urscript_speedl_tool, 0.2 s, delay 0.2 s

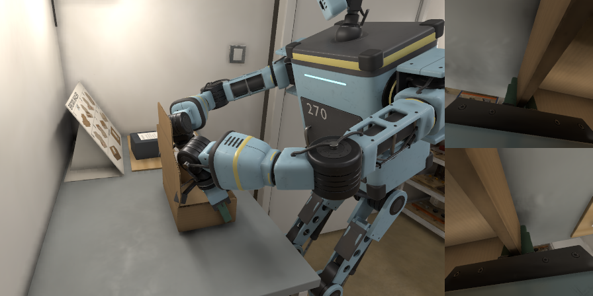R -47 469 887, 38 91 14, -34 0 94, 9. L 33 468 661, 39 91 14, -34 0 94, 9. Base. Camera 1301, 2 38 93, 100 -5 0

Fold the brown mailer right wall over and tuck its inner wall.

speedl(in_tool([0.002, 0.001, -0.005, 0.00, 0.00, 0.00]), a=5) # right
rq_move(182) # right
speedl(in_tool([0.002, 0.000, -0.002, 0.00, 0.00, 0.00]), a=5) # left
rq_move(186) # left
set_base([0.000, 0.000, 0.00])
